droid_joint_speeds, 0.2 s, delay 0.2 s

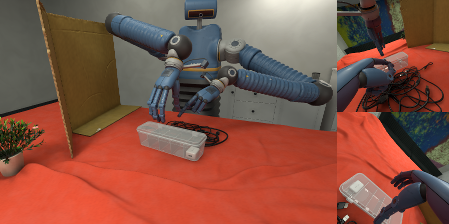R joints 110 8 -111 84 72 -70 89, 812 147 139, -1 0 -100, 99 -13 -1, 98, tips 14 -16 141, 23 97 142, 6 97 142, -10 97 137. L joints 47 58 -49 129 45 -56 68, 631 158 74, 13 -50 -86, -98 9 -19, 0, tips 35 -90 107, 29 -118 142, 6 -31 68, -9 -29 62. Torso joints 380. Camera 1366 405 357, -85 -41 -33, -42 91 -3

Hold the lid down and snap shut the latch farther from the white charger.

[0.08, 0.00, 0.04, -0.03, 0.09, -0.04, -0.08, 0.16, 0.000, 0.000, 0.000, 0.000, 0.000, 0.000, 0.000, 0.000, 0.000, 0.000, 0.000, 0.000, 0.07, 0.19, 0.04, -0.06, 0.42, 0.16, -0.38, 1.00, 0.000, 0.000, 0.000, 0.000, 0.000, 0.000, 0.000, 0.000, 0.000, 0.000, 0.000, 0.000, -0.007]
